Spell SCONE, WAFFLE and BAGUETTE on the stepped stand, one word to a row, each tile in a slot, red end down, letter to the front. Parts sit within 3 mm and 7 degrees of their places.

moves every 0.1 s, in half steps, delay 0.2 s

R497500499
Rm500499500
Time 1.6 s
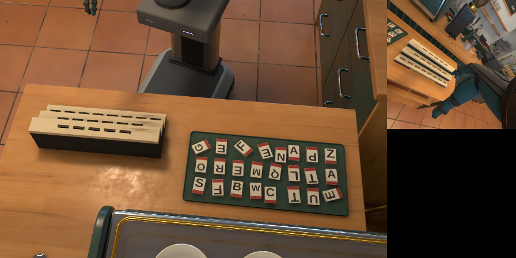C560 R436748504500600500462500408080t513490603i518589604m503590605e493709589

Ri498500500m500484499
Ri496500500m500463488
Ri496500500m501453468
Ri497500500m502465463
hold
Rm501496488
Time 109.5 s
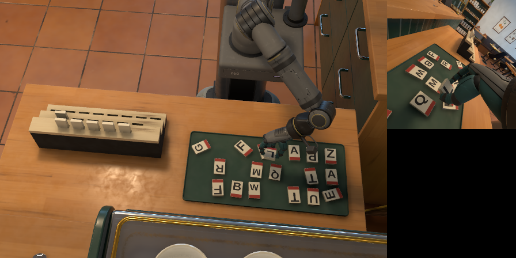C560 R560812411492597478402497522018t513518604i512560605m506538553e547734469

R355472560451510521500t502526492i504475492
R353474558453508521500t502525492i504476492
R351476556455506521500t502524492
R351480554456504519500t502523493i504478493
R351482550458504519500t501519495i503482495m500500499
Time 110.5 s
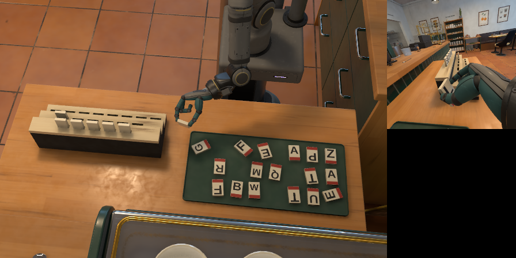C560 R498801432466556424407491535017t513519604i512560605m506538552e539713501

R347488534466492515500t501517495i502483495
R345490532470490513500
R343492530474490513500
R343496528480488511500t502520494i503480494
R343498524484486508500t502521494
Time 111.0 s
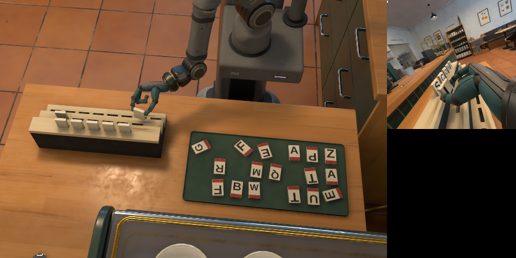C560 R461797440466529411406490533017t512519604i513560605m506538552e524719503

R342502520490482504500t502522494i502479494
R342506514496478502500i502479493
R358516508498476502500t502523493i502478493
R382526503500478502500t502521494i502479494
R418530498500482502500t502520494i502480494
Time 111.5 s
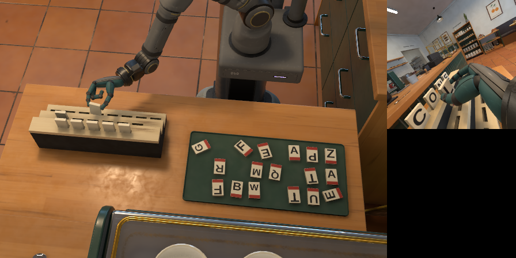C560 R427798445477519405403489521017t512519604i513560605m506538552e507731507

R452530495500488502500t503519495i503481495
R478522495t502518495i503482495
R494512494500498500500t502514497i502485497
Rt501509498i501491498
Rt501507499i501492499
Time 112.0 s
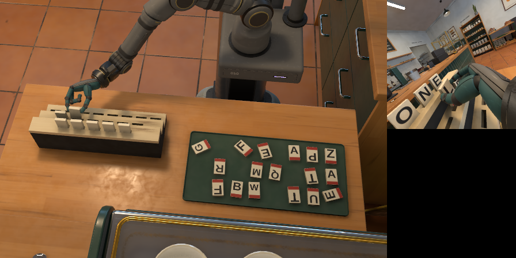C560 R413804445487519403401488511017t513519604i513560605m506538552e496745509

Rm500500501
hold
Ri501492498
hold
hold
Rt501509498
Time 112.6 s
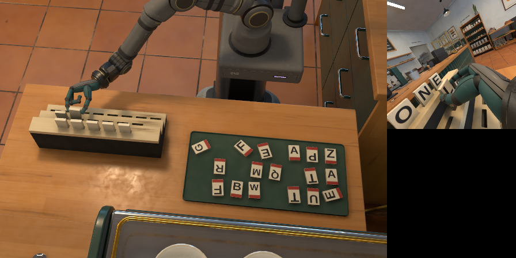C560 R413804445487519403401489511018t513518605i513560606m506538553e496746509

Rt500511498i501491498
hold
Rt500512498i501489498
Rt501512498
hold
Rt501510498m500500499
